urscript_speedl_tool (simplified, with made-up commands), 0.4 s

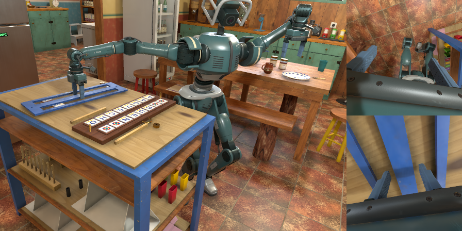R -467 521 1265, -1 100 0, 74 1 -67, 60. L 627 247 1316, 0 100 0, -89 0 -45, 110. Base. Camera 557, 3 43 90, 100 -7 0

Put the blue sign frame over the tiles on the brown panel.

right: speedl(in_tool([-0.002, 0.000, 0.004, 0.00, 0.00, 0.00]), a=5)
right: rq_move(190)
left: speedl(in_tool([0.000, 0.000, 0.000, 0.00, 0.00, 0.00]), a=5)
left: rq_move(0)
set_base([0.000, 0.000, 0.000])
